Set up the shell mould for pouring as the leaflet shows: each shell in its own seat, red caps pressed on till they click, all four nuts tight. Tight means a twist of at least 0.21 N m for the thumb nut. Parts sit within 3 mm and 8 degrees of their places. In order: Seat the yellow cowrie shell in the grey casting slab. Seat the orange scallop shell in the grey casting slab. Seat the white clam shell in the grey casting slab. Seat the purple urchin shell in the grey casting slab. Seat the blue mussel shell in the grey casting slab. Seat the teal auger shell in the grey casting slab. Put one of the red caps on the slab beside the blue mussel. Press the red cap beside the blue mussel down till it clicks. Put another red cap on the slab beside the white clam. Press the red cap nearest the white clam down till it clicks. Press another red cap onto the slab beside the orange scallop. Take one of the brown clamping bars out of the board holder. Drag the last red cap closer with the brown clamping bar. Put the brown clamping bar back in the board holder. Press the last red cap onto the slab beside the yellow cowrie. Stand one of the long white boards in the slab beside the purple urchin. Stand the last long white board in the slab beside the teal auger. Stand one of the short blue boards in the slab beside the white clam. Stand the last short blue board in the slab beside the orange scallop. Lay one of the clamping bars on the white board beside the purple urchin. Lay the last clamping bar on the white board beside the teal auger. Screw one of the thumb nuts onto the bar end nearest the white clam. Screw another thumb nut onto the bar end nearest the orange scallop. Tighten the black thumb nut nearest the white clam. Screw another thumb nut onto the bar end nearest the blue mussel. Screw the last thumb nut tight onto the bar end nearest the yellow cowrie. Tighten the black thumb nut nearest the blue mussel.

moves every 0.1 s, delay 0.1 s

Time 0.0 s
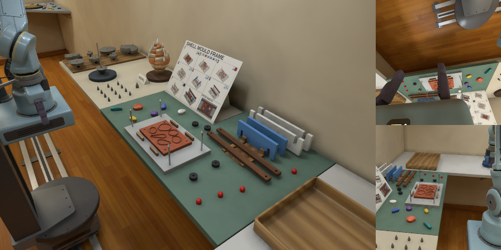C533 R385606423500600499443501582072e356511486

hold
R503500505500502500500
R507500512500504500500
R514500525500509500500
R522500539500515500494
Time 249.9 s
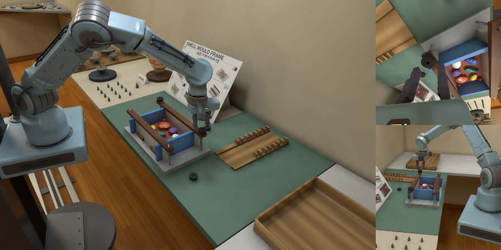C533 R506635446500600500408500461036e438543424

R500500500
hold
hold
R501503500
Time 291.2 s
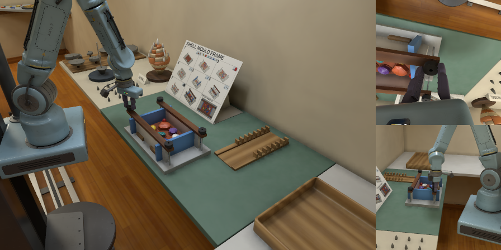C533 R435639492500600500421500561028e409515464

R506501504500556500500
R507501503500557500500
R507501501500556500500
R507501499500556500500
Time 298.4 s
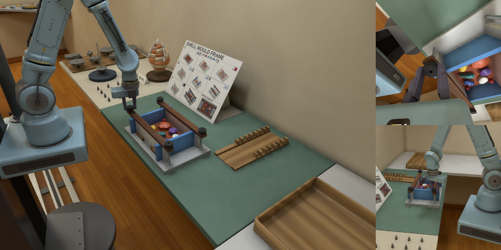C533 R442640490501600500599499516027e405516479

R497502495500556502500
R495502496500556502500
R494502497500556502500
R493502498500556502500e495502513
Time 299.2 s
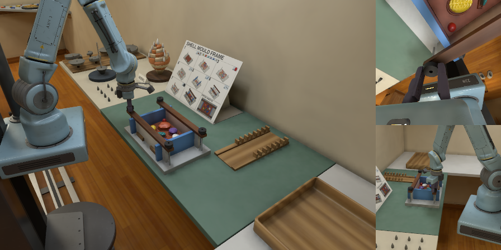C533 R439640486501600500518500402027e400517489

hold
hold
hold
hold
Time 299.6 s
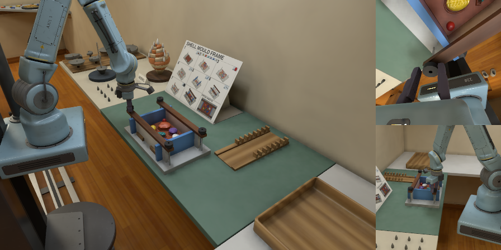C533 R439641486501600500517500401036e400518490

R499501502500495501500
R502501501501476501500
R506501502501455500500
R507501504501445500500
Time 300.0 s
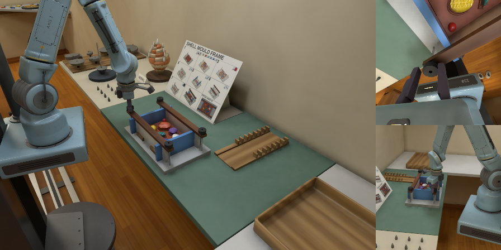C533 R439641486500600500531500405036e401517488

R506500505501443500500
R505500507501442500500
R504500508500443499500
R501500508500444499500
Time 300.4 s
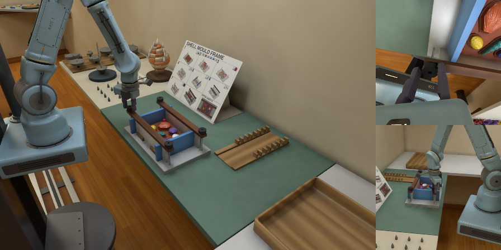C533 R442641488500600500591500459036e404517483

R500500508500444500500e507499486
R499500508500444500500e507499486
R497500507501445500500e505499489
R494500506501444500500e504499490
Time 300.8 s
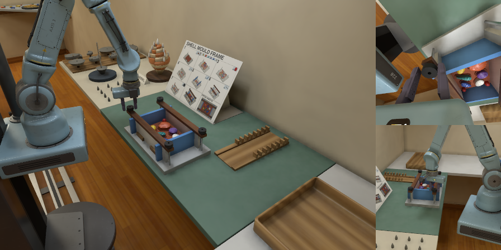C533 R442641491500600500591500542036e407517478

R494500505500444500500e504499489
R493499504500445500500
R492500502500445500500
R492500499500445500500
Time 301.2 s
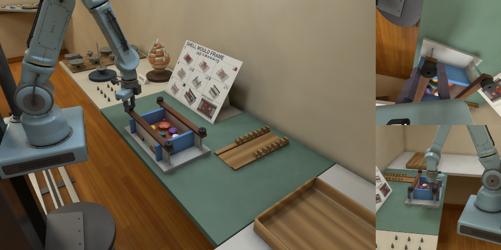C533 R439641494500600500528500596036e409516473

R492500498500445500500
R492500497500445500500
R493500496501445500500
R494500494501444500500
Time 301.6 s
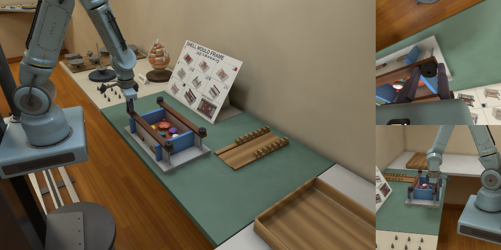C533 R436641493500600500448500585036e410516468

R496500492500444499500
R498500492500445499500
R499500492500445500500e508503478
R501500491500445500500
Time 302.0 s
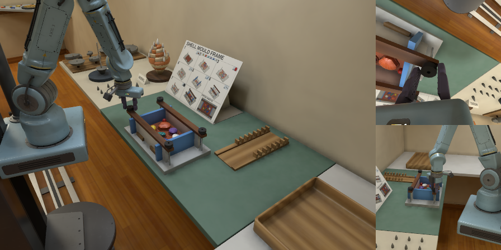C533 R434641491500600500401500517036e411516461

R503500492500445500500
R505500495500446500500
R506500496500449500464
R505500498500467500500
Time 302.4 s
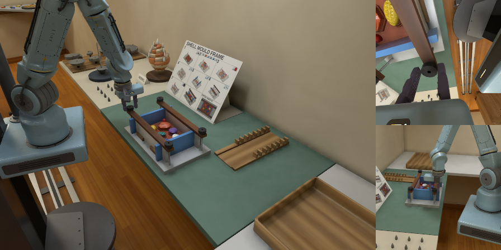C533 R435641487500600500421500438036e415518451

hold
hold
R500500500
hold
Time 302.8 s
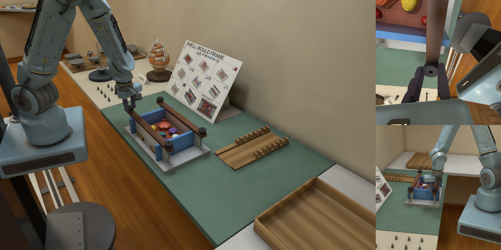C533 R436641487500600500443500418028e417520448

hold
R498500502500523500500
R496500504500547500500
R496501506500555500500
R497501506500556500500
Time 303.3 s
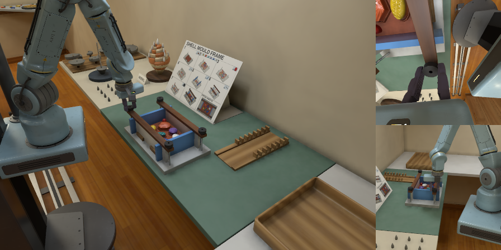C533 R435641488500600500418500442028e415518452

R499501507500556500500
R500501507500556500500
R501501507500555500500
R503501506500556501500
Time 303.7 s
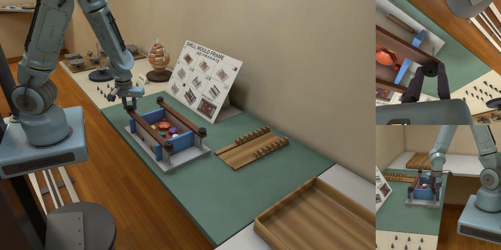C533 R435641490500600500403500523028e412517461

R504501506500557501500
R505501505500556500500
R505501503500555500500
R506501502500555500500
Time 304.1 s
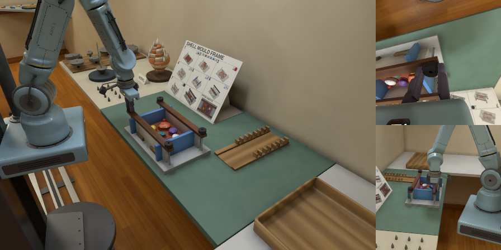C533 R437641493500600500453500588028e410516468

R506501501500556501500
R506501500500556501500
R505501498500555500500
R504501497500556500500e498501509
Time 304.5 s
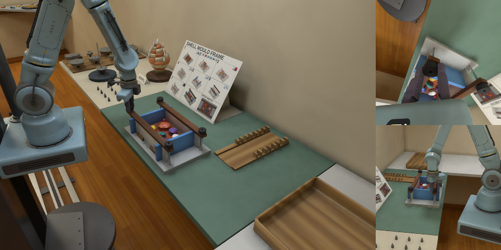C533 R440641493500600500534500594028e408516473

R503501496500557501500e498501508
R503501495500556501500e498501510
R501501494500556501500e497501511
R500501494499555501500e496501511
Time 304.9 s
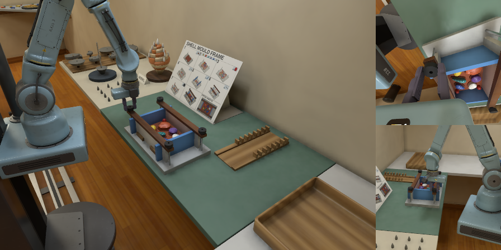C533 R442641491500600501593499536027e406516478

R498502494499556501500e495502512
R497502494500556501500
R495502495500556502500
R494502496500555502500
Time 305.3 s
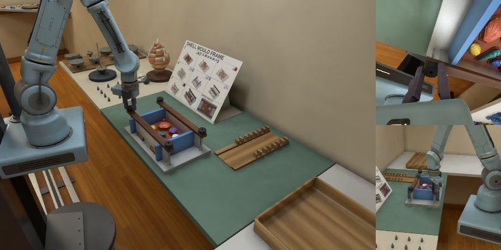C533 R442641488501600500589499454027e404517482

R492502497500555502500
R492502498500552502510
R494502500500533502508
R496502501
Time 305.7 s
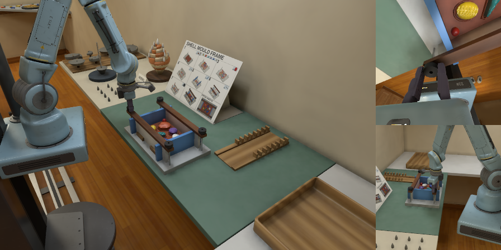C533 R440641486502600500527500404027e400517489

hold
R498501502500495501500
R502501501500475501500
R505501501501454501500
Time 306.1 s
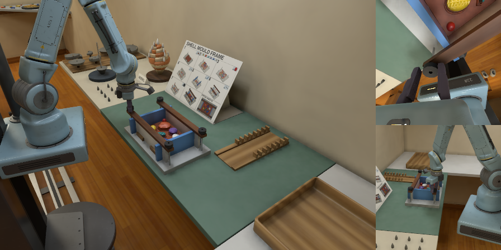C533 R439641486501600500518500402035e400518490

R507501504501444500500
R507500506501441500500
R505500507501442500500
R503500508501442500500e508499485
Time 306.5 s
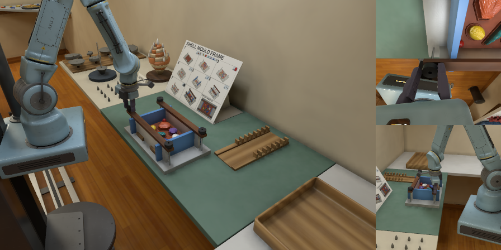C533 R442641487500600500581500441035e404517484

R501499508500443500500e507499485
R500499508500443499500e506499488
R499500508501444500500
R497500507501444500500
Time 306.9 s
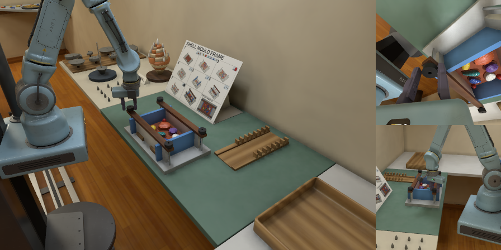C533 R442641491500600500597500524035e407517479

R495500506500444500500
R493500505500444500500
R492500504500444500500
R492500501500444499500
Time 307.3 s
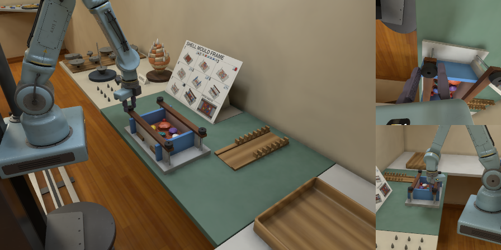C533 R440641494500600500545500589035e409517474

R491500500500444500500
R492500498500445500500
R493500496501444500500
R493500495500443500500
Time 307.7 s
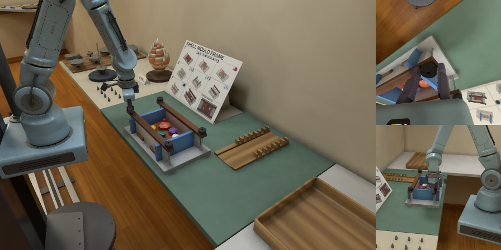C533 R437641494500600500463500593035e410516469

R495500493500443500500e506501481
R497500493500444500500e506502479
R499500491500444500500e507503479
R501500493500449500465e507503482
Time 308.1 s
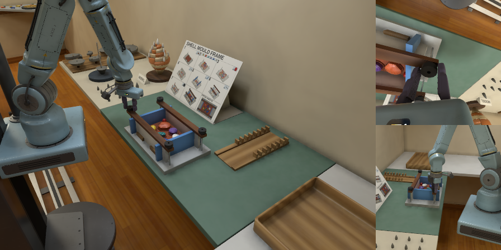C533 R434641491500600500405500532035e412517461

R502500496500468500500
R501500499501489500500
hold
R500500500500500500500
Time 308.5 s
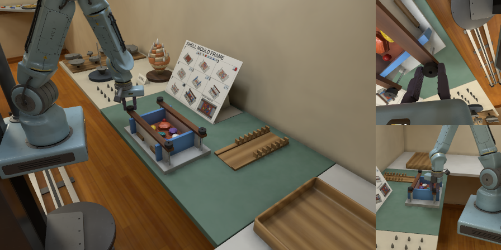C533 R435641489500600500402500482028e414518456

hold
hold
R499500503500525500500
R500500506500549500500
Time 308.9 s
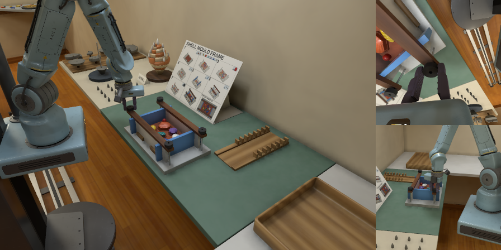C533 R435641489500600500401500487028e414518456

R501500507500557500500
R502500507500557500500
R504501506500558500500
R505501505500558500500
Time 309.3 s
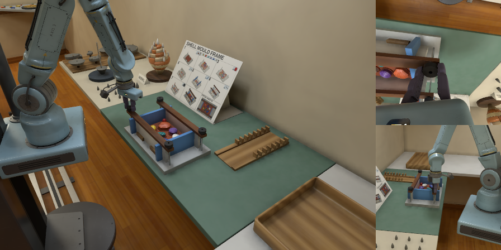C533 R436641492500600500425500566028e411516464

R506501504500557501500
R506501502500556501500
R506501501500551500500
R505501500500545500500
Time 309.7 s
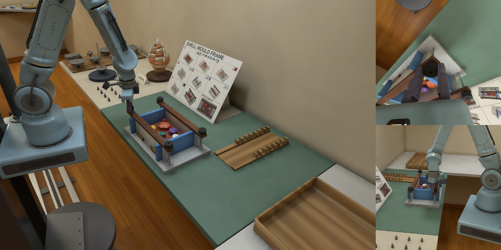C533 R438641493500600500501500600028e409516470

R504501500500536500500
R503501499500530501500
R502501499500528501500
R502501499500527500500
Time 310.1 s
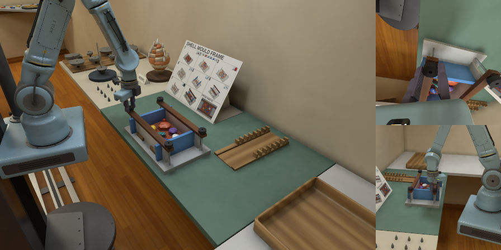C533 R440641493500600500551500586028e408516474

R502501499500527500500
R501501498500527500500
R501501498500527501500
R501501498500528501500
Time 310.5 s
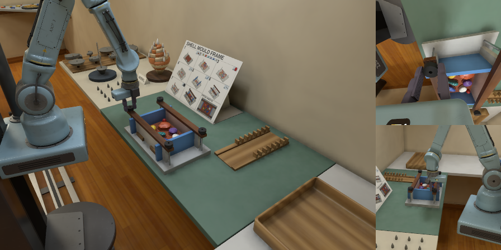C533 R441641492500600500582499558028e407517477

R500501498500528501500
R500501498499527501500
R499501498499527501500e499501503
R499501497500528501500
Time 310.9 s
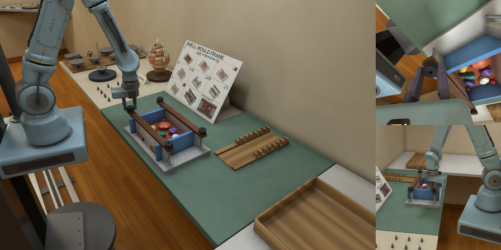C533 R442641490500600500598500520028e406517479

R499501497500528501500
R499501497500527500500
R498501497500527501500
R498501497500527501500
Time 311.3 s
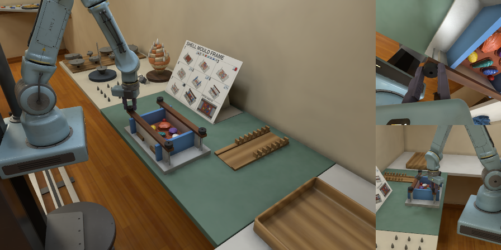C533 R442641489501600501597500478027e405517480

R497501497499527501500
R497501497499527501500
R496501497500528501500
R495501497500528501500
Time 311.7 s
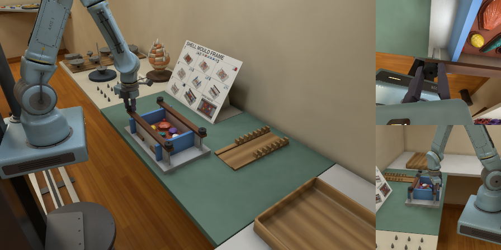C533 R442641488501600500580500440027e404517483

R495501498500527501500
R495501498500526502500
R494501498500527502500
R494501499500527502500
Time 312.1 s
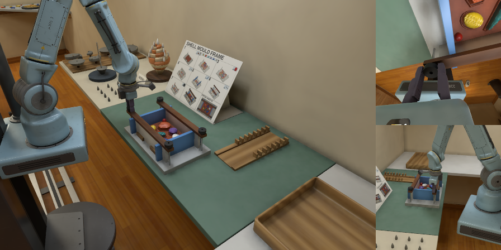C533 R441641487501600500548500413027e402517486

R493501499500527502500
R493501500500525502500
R495501500500515502500
R496501501
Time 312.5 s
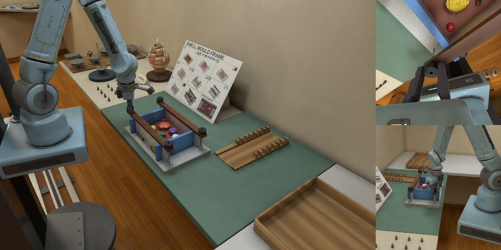C533 R440641486501600500512500401027e400518490

hold
hold
R495501501500499502510
R494501501500495503508
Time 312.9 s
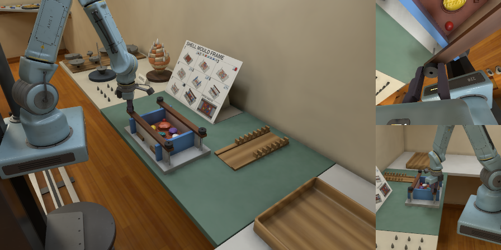C533 R439641486501600500510500400027e400518491

R498501502501475502500
R503501502502453501500
R506501505502443501500
R507500508501441500500
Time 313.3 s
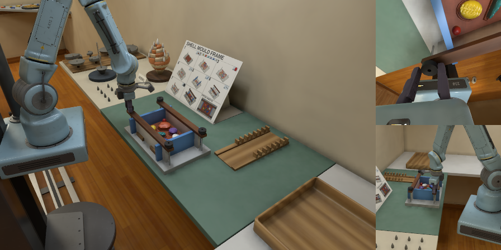C533 R440641485499600500553501415035e402517487

R505500509501440500500e510499485
R502500510502441500500
R500500509502441501500
R498500510501441500500
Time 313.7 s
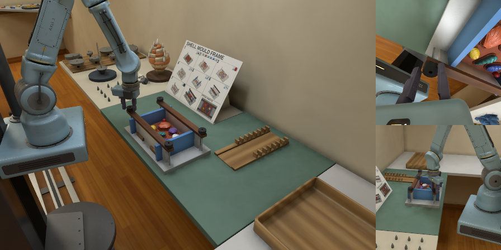C533 R442641489499600500599501485035e405517481

R496500510501440500500
R495500508501441500500
R493500506501441501500
R493500503501446501465
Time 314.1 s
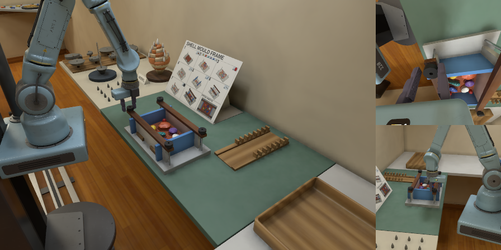C533 R440641493499600500574501567035e407517477

R495500501501466500500
R498500500500488500500
hold
hold
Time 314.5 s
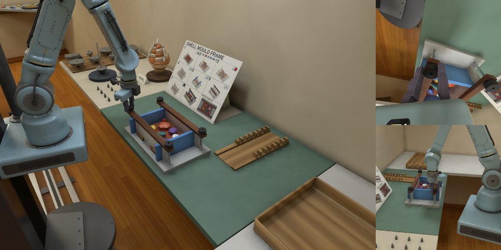C533 R439641493499600500540501592028e408517474

hold
R500500499500509500500
R501500499500517500500
R501500499500519500500
R501500498500520500500
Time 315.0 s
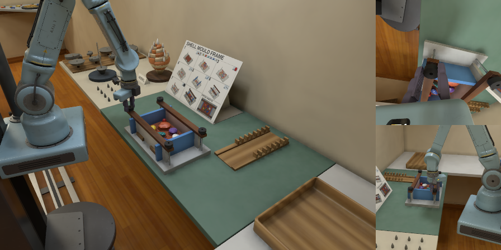C533 R439641493499600500551500586028e408517475

R501500498499520500500
R500500498499520501500
R500500497499520501500
R500500497499521501500
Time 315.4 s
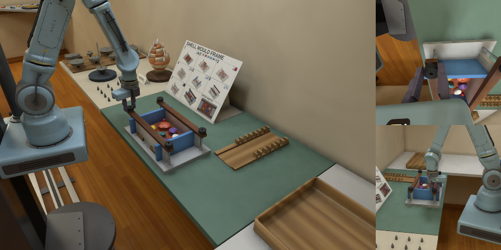C533 R440641493499600500574500568028e407517477

R499500496499521501500
R499500496499520501500
R498500496499520501500e499500501
R498500496499520501500
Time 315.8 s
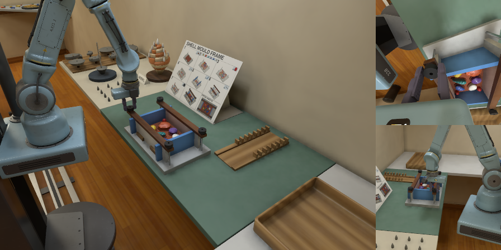C533 R441641492499600501590500543028e407517478

R498500496499520501500
R497500496499520501500
R497500495499520502500
R496500495499520502500
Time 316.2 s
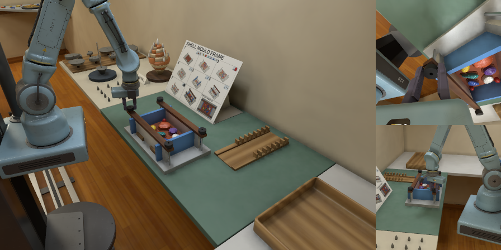C533 R442641491500600501599500515028e406517479

R496500495499520502500
R495500495499520502500
R495500495498520502500
R494500495498520502500
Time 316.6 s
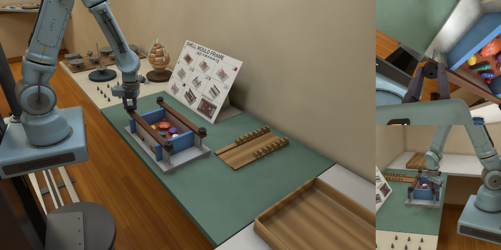C533 R442641490500600501599500485028e405517481

R494500496499520502500
R493500496500520502500
R493500496499520502500
R492500496499520502500
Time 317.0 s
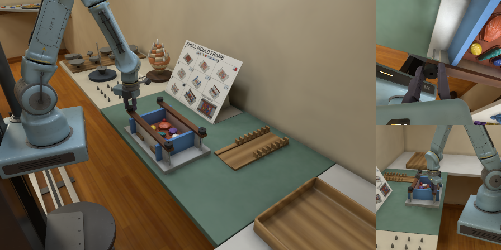C533 R442641489501600501590500456027e404517483

R492500496500520502500
R491500497500519502500
R491500498499519503500
R491500498499520503500
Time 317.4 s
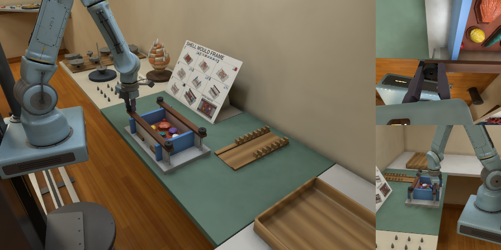C533 R442641488501600501573500432027e403517485

R491500498500520502500
R491500498500519502500
R490500499500519503500
R490500499500519503500
